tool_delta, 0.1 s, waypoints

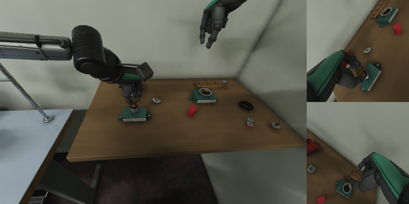R 175 112 417, 0 100 0, -15 0 99, 15, tips 15 25 124, 15 68 125, 6 44 74, -10 40 66, -22 39 60. L -61 276 306, -1 100 0, -37 -1 -93, 15, tips 14 -31 124, 25 -60 126, 6 -62 125, -9 -41 58, -21 -40 53. Base. Camera 1231, 2 68 73, 100 -3 0

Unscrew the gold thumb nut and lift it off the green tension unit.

R500500500500500500499t500500500i500500500m500500501r501500500l501500500 L500498498500500445486t503479493i497513495m500509497r499499498l500499499 B500500500
